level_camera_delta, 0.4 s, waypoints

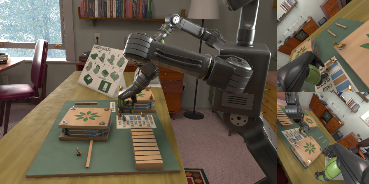R 99 238 1380, 0 100 0, -92 0 -40, 65, tips 15 7 124, 21 87 125, 4 87 125, -13 87 121, -27 90 109. L -45 450 1103, 1 100 0, 100 -1 6, 13, tips 15 -27 124, 15 -66 125, 6 -44 74, -10 -40 66, -21 -39 59. Base. Camera 508, 1 31 95, 100 -2 0

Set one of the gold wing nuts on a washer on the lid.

R500500500500500500501t500500500i500500500m500500500r500500500l500500500 L489526497500502500501t500500500i500499500m499500500r500500500l500500500 B500500500
